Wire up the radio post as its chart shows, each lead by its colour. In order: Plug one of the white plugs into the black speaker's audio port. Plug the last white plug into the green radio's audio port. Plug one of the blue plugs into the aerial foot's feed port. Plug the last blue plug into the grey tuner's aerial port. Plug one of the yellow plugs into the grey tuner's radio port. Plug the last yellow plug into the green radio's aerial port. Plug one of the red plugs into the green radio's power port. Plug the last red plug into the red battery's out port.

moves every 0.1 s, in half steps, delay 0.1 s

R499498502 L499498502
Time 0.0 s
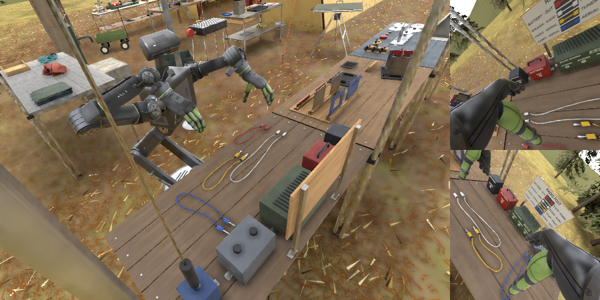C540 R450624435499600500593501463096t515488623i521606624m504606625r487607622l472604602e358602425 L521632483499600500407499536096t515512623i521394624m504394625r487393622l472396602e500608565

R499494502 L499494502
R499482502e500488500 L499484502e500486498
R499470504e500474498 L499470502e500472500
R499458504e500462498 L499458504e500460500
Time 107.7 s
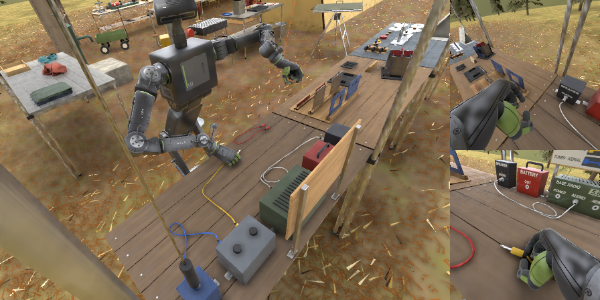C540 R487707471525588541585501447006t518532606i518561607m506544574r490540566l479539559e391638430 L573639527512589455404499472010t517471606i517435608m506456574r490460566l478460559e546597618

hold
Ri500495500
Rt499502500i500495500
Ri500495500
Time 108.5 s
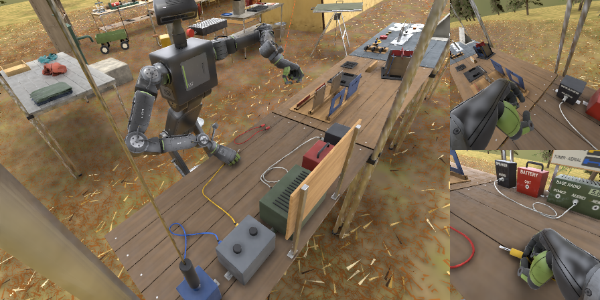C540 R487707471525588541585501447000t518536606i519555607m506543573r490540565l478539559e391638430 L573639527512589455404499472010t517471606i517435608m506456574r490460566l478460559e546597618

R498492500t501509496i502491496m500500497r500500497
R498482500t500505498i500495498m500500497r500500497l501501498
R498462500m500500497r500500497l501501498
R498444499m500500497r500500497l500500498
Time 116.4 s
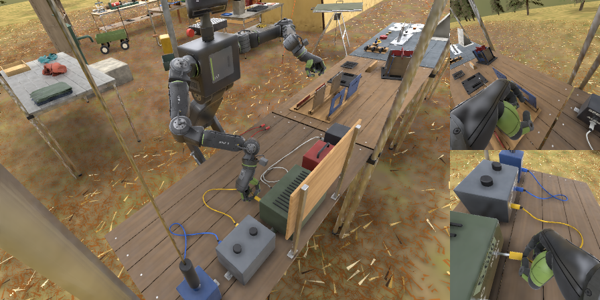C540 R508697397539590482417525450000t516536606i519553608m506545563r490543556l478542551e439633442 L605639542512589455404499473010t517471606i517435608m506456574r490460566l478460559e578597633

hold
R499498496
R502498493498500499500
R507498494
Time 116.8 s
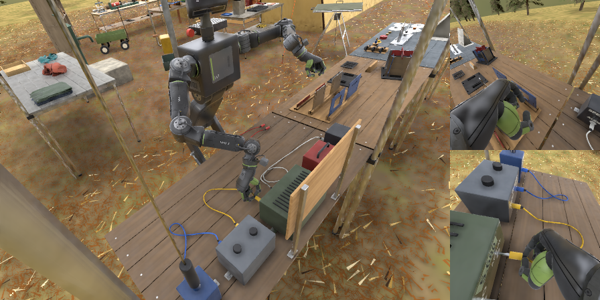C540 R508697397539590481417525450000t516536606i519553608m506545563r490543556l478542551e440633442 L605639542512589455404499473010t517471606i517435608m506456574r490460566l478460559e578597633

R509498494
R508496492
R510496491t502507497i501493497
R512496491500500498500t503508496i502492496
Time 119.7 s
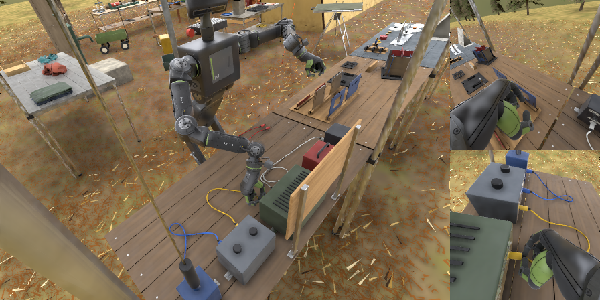C540 R512697393540590481418525449000t517536607i520553608m506545563r490543556l478542551e444633443 L606639542512589455404499472010t517471606i517435608m506456574r490460566l478460559e578597633

Rt501500499i499502499m500499505r500500503l500500503
Rt501495501i499509500m500501507r500498505l501498506
Rt501494500i499511500m500501508r500497508
Rt500493500i498509500m500500506l500499503
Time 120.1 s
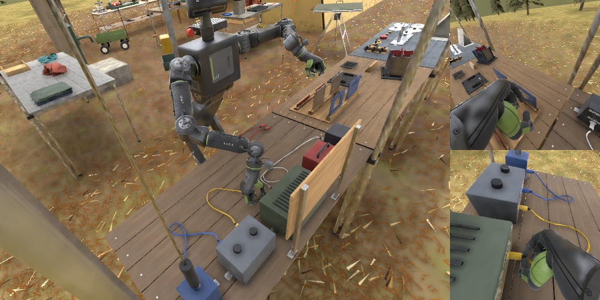C540 R511697393539590480417525449006t517532607i519561608m506545570r490541561l479540556e444633443 L605639542512589455404499473010t517471606i517435608m506456574r490460566l478460559e578597633

Rm500499504r500499505l500500502
Rt500499500i499501500m500499502r500500502l500500502
hold
hold
Rl500499501
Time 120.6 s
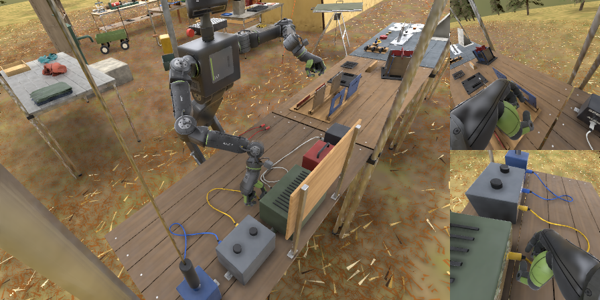C540 R511697393540590481418525449010t517529607i518565608m506544574r490540566l478540558e444633443 L605639542512589455404499473010t517471606i517435608m506456574r490460566l478460559e578597633

R495492505
R490480509
R481464521
R474448537498496500500l501500500e457478486
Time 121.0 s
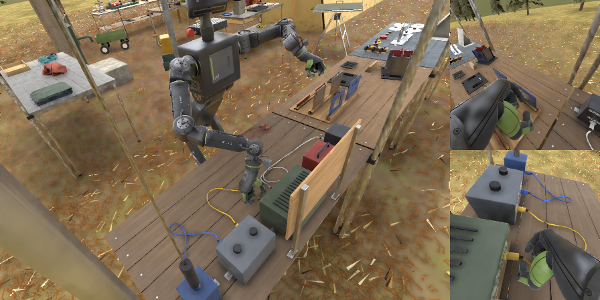C540 R510695394540590480418525449010t517529607i518565608m506544574r490540566l478539559e442632442 L606639542512589455404499473010t517471606i517435608m506456574r490460566l478460559e578597633

R478448559498488500500
R490460583499478502500
R504478600497470503500
R516494605495464503500
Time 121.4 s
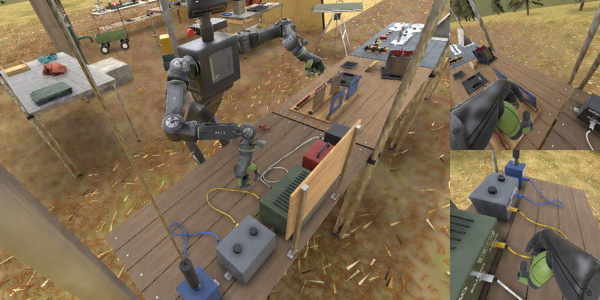C540 R508685412541590484426523437010t517529607i518565608m506544574r490540566l479539559e432629440 L605638542512589455404499472010t517471606i517435608m506456574r490460566l478460559e578597633

R522500606495462503500e500504502
R523502608494460501500
R523502608494460501500
R521502608494462501500
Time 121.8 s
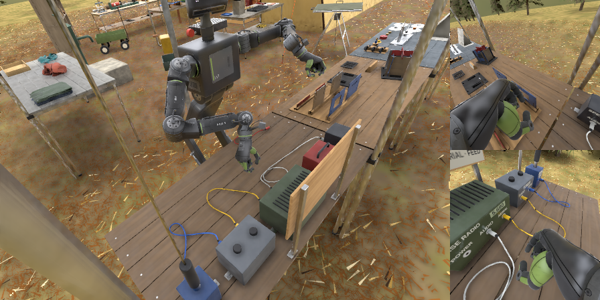C540 R513685436543590492447518417010t517529607i518565608m506544574r490540566l479539559e433632441 L606639542512589455404499473010t517471606i517435608m506456574r490460566l478460559e578597633

R520500606494462501500
R522502604494462501500e533516508
R522502606494462500500e542514510
R522500606493462498500e543518514
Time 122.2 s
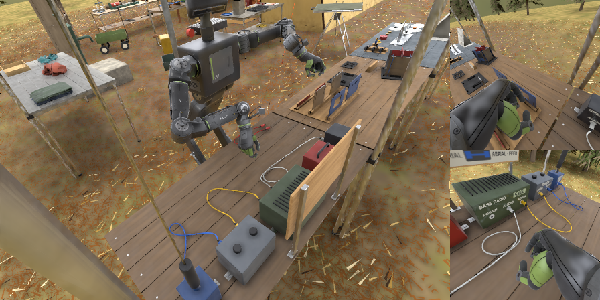C540 R518686456543590500470514406010t517529607i518565608m506544574r490540566l479539559e438635443 L605639542512589455404499473010t517471606i517435608m506456574r490460566l478460559e578597633

R522500606496462499500e546520518
R520502606496462499500e550520520
R520502604495462497500e553520524
R522500604495462497500e556520527
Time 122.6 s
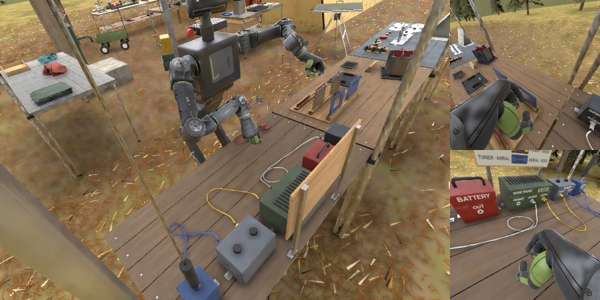C540 R523686480543590508498510401010t517529607i518565608m506544574r490540566l479539559e449639447 L606639542512589455404499472010t517471606i517435608m506456574r490460566l478460559e578597633

R522500606495462497500e560518533
R522500604495462497500e559516537
R522504604495462495500e557514539
R522508604495462495500e556514542
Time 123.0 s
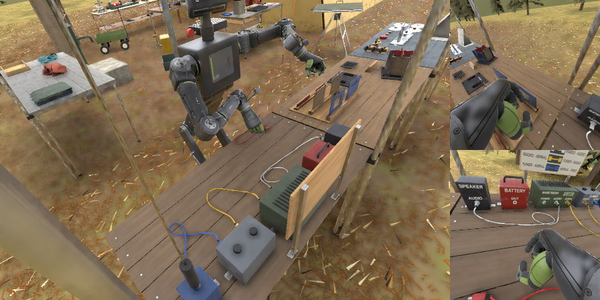C540 R529687507541589518531505405010t517529607i518565608m506544574r490540566l479539559e465644456 L606639542512589455404499472010t517471606i517435608m506456574r490460566l478460559e578597633

R519520592497462495500e544512536
R513538571497462495500e524508523
R507542544497468497500e506504509
R500534516500478498500e495500497
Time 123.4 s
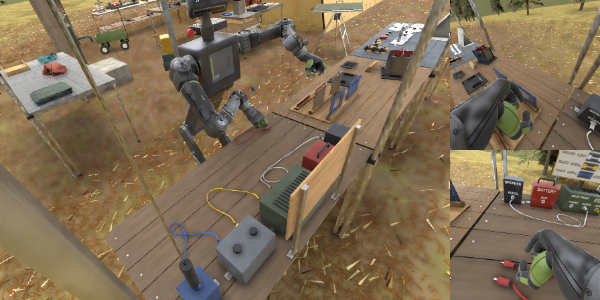C540 R533694523538589526556500417010t517529607i518565608m506544574r490540566l479539559e472646462 L606639542512588455404499472010t517471606i517435608m506456574r490460566l478460559e578597633

R498522500501488498500e492498492
hold
R498498500500498500500
R498498500
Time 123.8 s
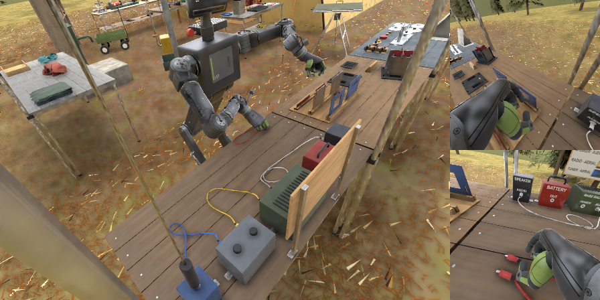C540 R533697524537588528560500420010t517529607i518565608m506544574r490540566l479539559e470646461 L605639542512589455404499473010t517471606i517435608m506456574r490460566l478460559e578597633

hold
R498504500t500502499i500498499
R501512506t501506498i501495498m500500498r500500498l500500499
R506520509t500502499i500498499m499500500r499500500l500500501
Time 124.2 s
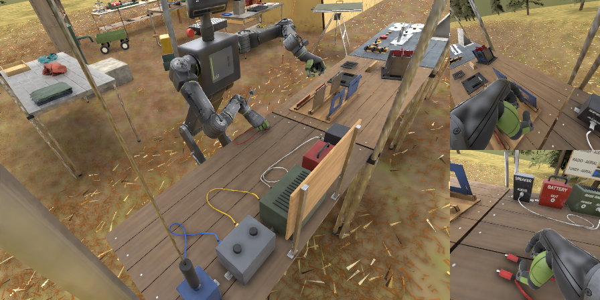C540 R534698524537589528560500420007t518531606i518563607m506544573r490540565l479539559e471646461 L606639542512589455404499472010t517471606i517435608m506456574r490460566l478460559e578597633

R506522509500498498500t501505498i501495498m500500498r500500498l500500499
R503522505t500499500i500499500m500500501r500500501l500500501
R499524502t500504499i501495499m500500499r500500498l500500498
R498520500t499498502i499502502m500500502r500500501l500500501
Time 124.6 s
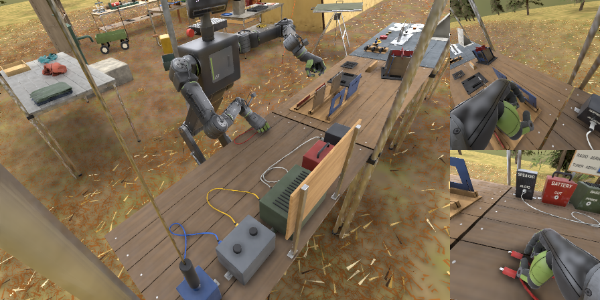C540 R535704526537588528561500421002t518534605i519559606m506543573r490540565l479539559e470649463 L606639542512589455404499472010t517471606i517435608m506456574r490460566l478460559e578597633

R498514500r500500501
R498508500
Rt500498500
Rt500498500
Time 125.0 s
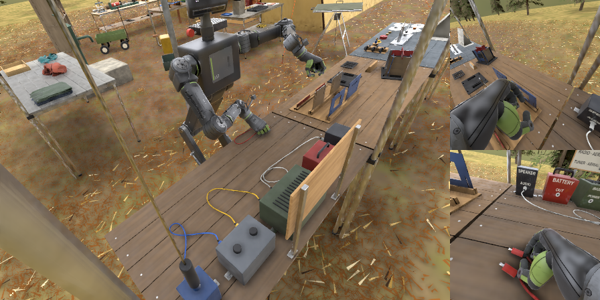C540 R535706526537588529561500421005t518533606i518562608m506543574r490540566l478539560e470650464 L605639542512589455404499473010t517471606i517435608m506456574r490460566l478460559e578597633

hold
Rt500498501
Rt500504501i501495500
hold
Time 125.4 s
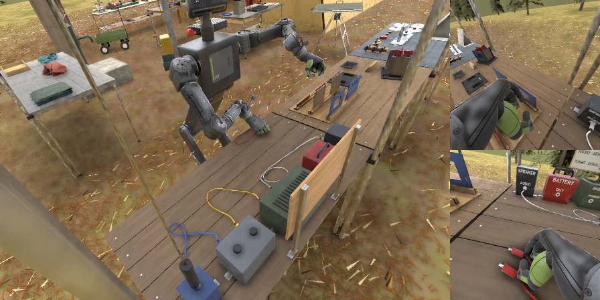C540 R535706526537588529561500421005t518532606i518561608m506543574r490540566l478539560e470650464 L606639542512589455404499473010t517471606i517435608m506456574r490460566l478460559e578597633

Ri501495500
Rt500502500i501495500
Rt500502500i500497500
Rt500500498i500497498
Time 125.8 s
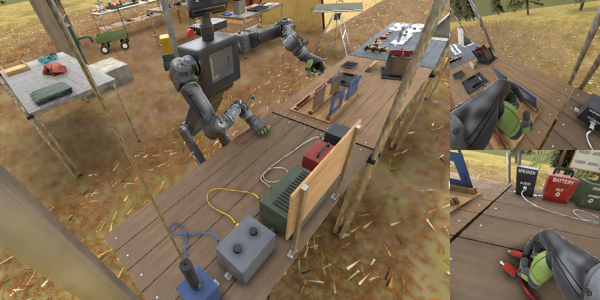C540 R535706526537588528561500421000t518536607i519556609m506543574r490540566l478539560e470650464 L606639542512589455404499472010t517471606i517435608m506456574r490460566l478460559e578597633

Rt500506496i501493496m500500497r500500498l501500498
Rt501510494i502489494r500500497
R498494500m500500497r500500497l501500497
R498486499t501508496i501493496m500500497r500500497
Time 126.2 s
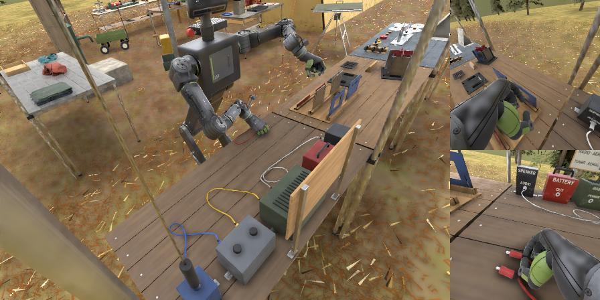C540 R535706526537588528561500421000t517536606i519553607m506543571r490540563l479539557e470650464 L606639542512589455404499472010t517471606i517435608m506456574r490460566l478460559e578597633

R498472499i501493496m500500497r500500497l501500497
R498454500m500500497r500500497
R498436500t502509496i502492496m500500497r500500497l500500498
R498424500m500500497r500501497l500500498e516476488
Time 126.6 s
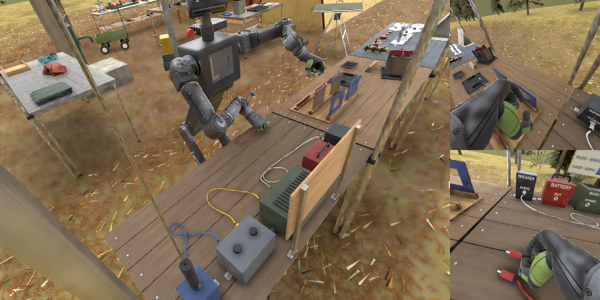C540 R535699526537588528561500421000t517536606i519553607m506544568r490540560l479539555e470649463 L606639542512589455404499473010t517471606i517435608m506456574r490460566l478460559e578597633

R498432500t501510495m500500497l500500498e518474489
R498452500t501511494i498491495m500500497r500501498l500501498
R498472500t502511494m500501498
Rr499501499l500501499
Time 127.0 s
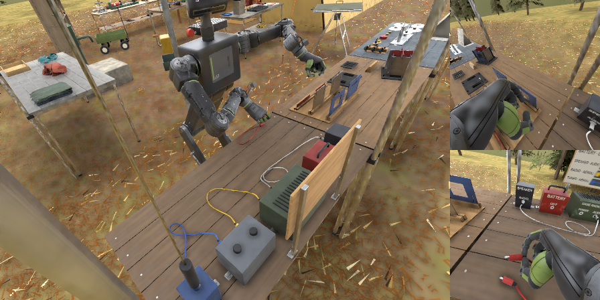C540 R535686526537588528561500421000t516537606i524552607m506544564r490541557l479540552e473644461 L606639542512588455404499473010t517471606i517435608m506456574r490460566l478460559e578597633

Rt503512494i498491494m500501499l500501499
Rr500501499
Ri499489493r500502499l500501499
Rt504512493
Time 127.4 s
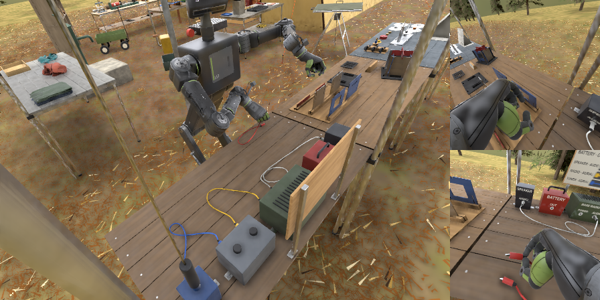C540 R535686526537588528561500421000t515537606i519552608m506545563r490542556l478541551e473644461 L606639542512589455404499473010t517471606i517435608m506456574r490460566l478460559e578597633

B501500500
B509500500
B521500500
B530499499
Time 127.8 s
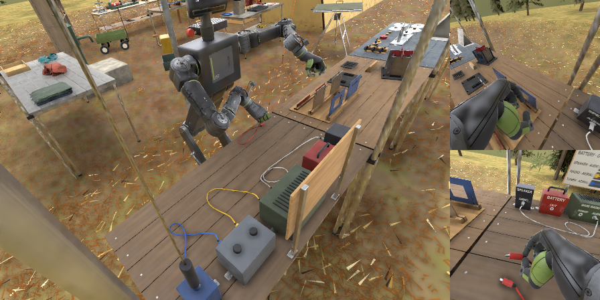C540 R537685524538588528561499421000t515537606i520552608m506545563r490543556l478542551e476644458 L607638540513588455404500472010t517471606i517435608m506456574r490460566l478460559e581597630

R506502490502500501500 B529499499
B519500500
hold
hold
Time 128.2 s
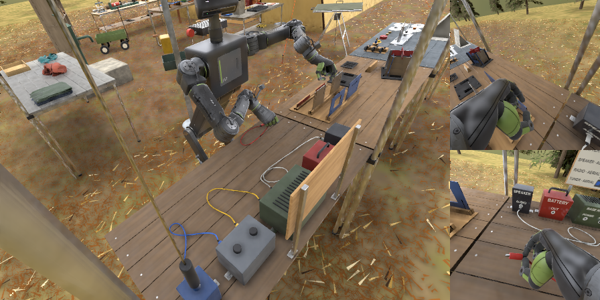C540 R546686514537588529561501421000t515537606i520552608m506545563r490543556l478542551e482644452 L616640531511589456404499473010t517471606i517435608m506456574r490460566l478460559e588597624

hold
hold
hold
hold
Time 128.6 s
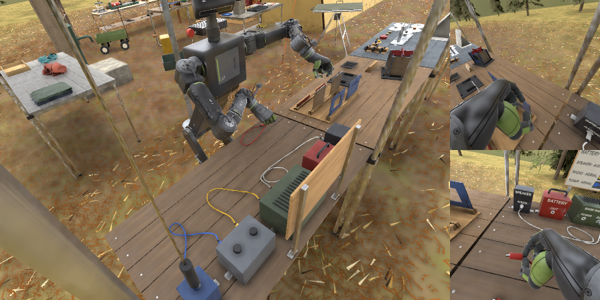C540 R543686517537588529561500421000t515537606i520552608m506545563r490543556l478542551e482644452 L614638534512588455404499473010t517471606i517435608m506456574r490460566l478460559e587597624

hold
hold
hold
hold
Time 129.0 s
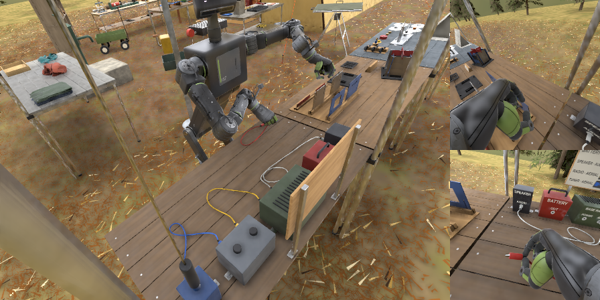C540 R544686517537588529561500421000t515537606i520552608m506545563r490543556l478542551e482644452 L614639533512589455404499473010t517471606i517435608m506456574r490460566l478460559e587597624

R498498499 L498498499
R499498494500502500500
R494498485500508502500
R487500472501518506500
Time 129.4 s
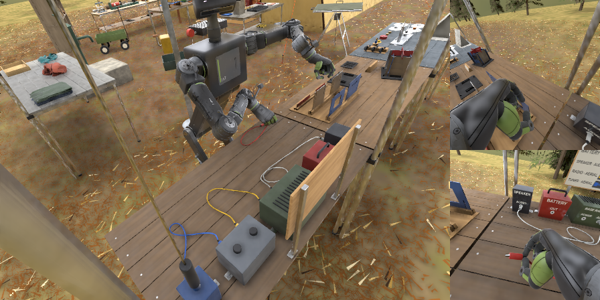C540 R544686515537588528559501419000t515537606i520552608m506545563r490543556l478542551e481644452 L614639533512589455404499473010t517471606i517435608m506456574r490460566l478460559e587597624

R478500452502532510500
R470500435503544514500e480510495
R468502428504550516500e477508491
R469502425506550517500e473508492
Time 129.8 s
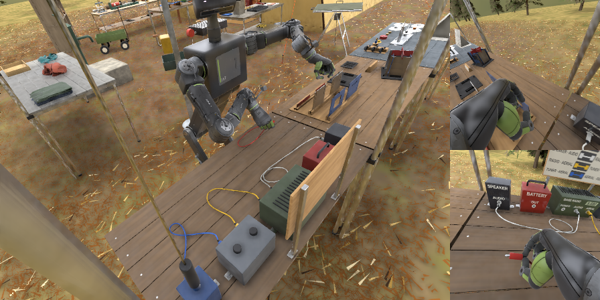C540 R539686504536591521536507407000t515537606i520552608m506545563r490543556l478542551e478646451 L614639533512589455404499473010t517471606i517435608m506456574r490460566l478460559e587597624

R469502423508550517500e468510489
R469502423508550515500e468508487
R467502424510552514500e472494480
R467500424511552512500e478474470
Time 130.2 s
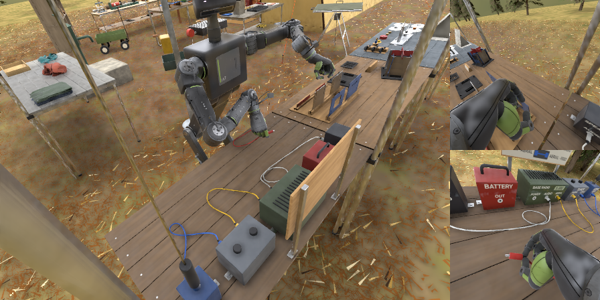C540 R532687487532594514498515401000t515537606i520552608m506545563r490543556l478542551e471648448 L614639533512589455404499473010t517471606i517435608m506456574r490460566l478460559e587597624

R468500421513552511500e475468467
R469500423513550511500e468476471
R469502423515550509500e461486477
R469502425516550506500e456494482
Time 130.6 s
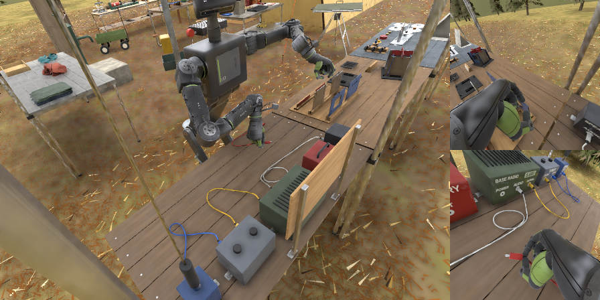C540 R525688470529595511459523412000t515537606i520552608m506545563r490543556l478542551e464642442 L614639533512589455404499473010t517471606i517435608m506456574r490460566l478460559e587597624

R469502423516550506500e455496486
R471502423516550504500e458494488
R480510420515550502500
R491522422516550500500
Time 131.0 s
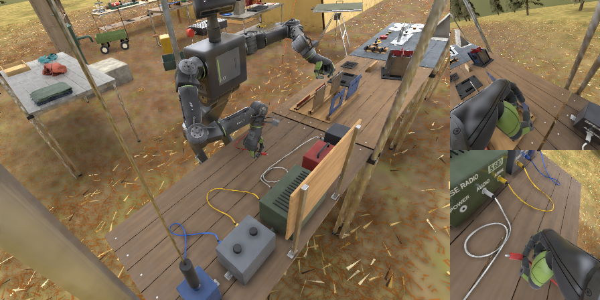C540 R519689453529595512428530438000t515537606i520552608m506545563r490543556l478542551e454641438 L614639533512588455404499473010t517471606i517435608m506456574r490460566l478460559e587597624

R506532435516550500500
R519536450514548499500
R521530470512536497500
R517520484507524496500
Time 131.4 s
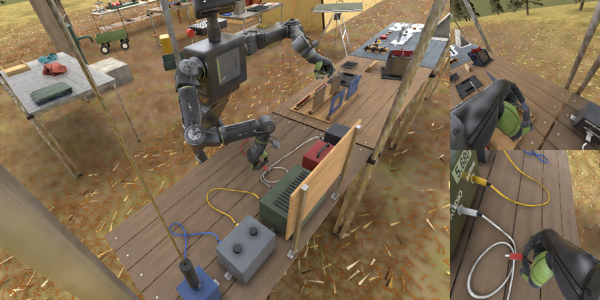C540 R522697439534593512410536474000t515537606i520552608m506545563r490543556l478542551e454643440 L614639533512589455404499473010t517471606i517435608m506456574r490460566l478460559e587597624

R510508489
R508500492
R504496493500500500500
R501498496
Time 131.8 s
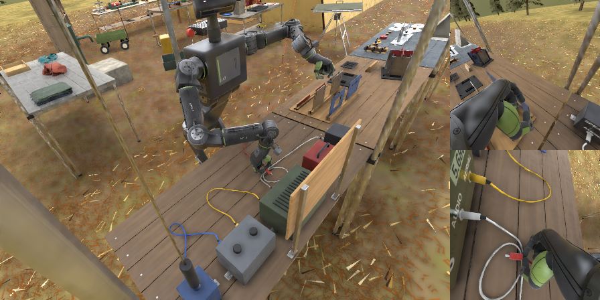C540 R524698437536593511410537479000t515537606i520552608m506545563r490543556l478542551e455644440 L614639533512589455404499473010t517471606i517435608m506456574r490460566l478460559e587597624

R500498498
R500498500
hold
hold
hold
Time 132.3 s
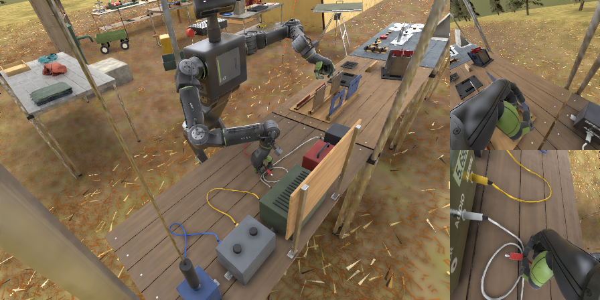C540 R524698437536593511410537479000t515537606i520552608m506545563r490543556l478542551e456643440 L614639533512589455404499473010t517471606i517435608m506456574r490460566l478460559e587597624

R521494476495492495500
R546492454491484490500e529478493
R557492447491480488500
R553492450491480490500
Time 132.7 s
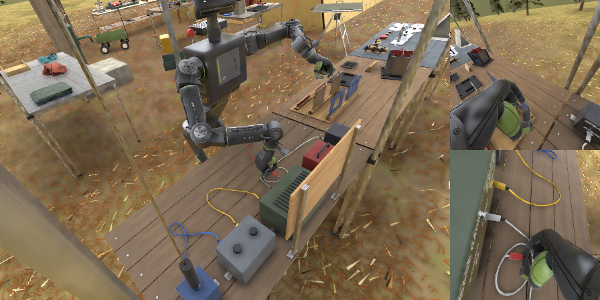C540 R531698430539592511413540471000t515537606i520552608m506545563r490543556l478542551e459641440 L614639533512589455404499473010t517471606i517435608m506456574r490460566l478460559e587597624

R535492467492488494500
R515494484
R504498493
R504498493
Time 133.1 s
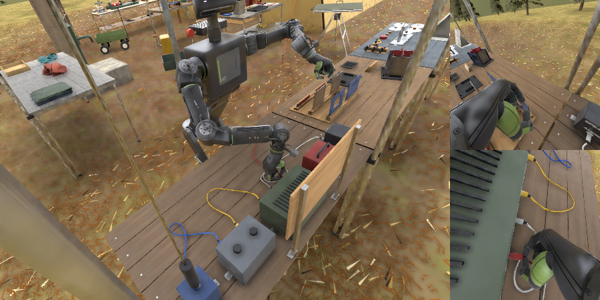C540 R538697424541591510417542463000t515537606i520552608m506545563r490543556l478542551e465638440 L614639533512589455404499473010t517471606i517435608m506456574r490460566l478460559e587597624

R504498493
R505496495
hold
hold
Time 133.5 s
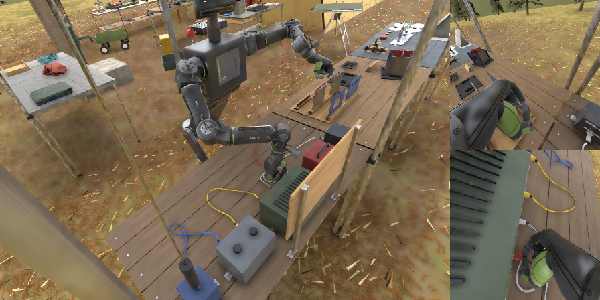C540 R539697423541591510417542463000t515537606i520552608m506545563r490543556l478542551e466638440 L614639533512588455404499473010t517471606i517435608m506456574r490460566l478460559e587597624

R499498496
hold
R499498496498502499500
R503496495488506495500
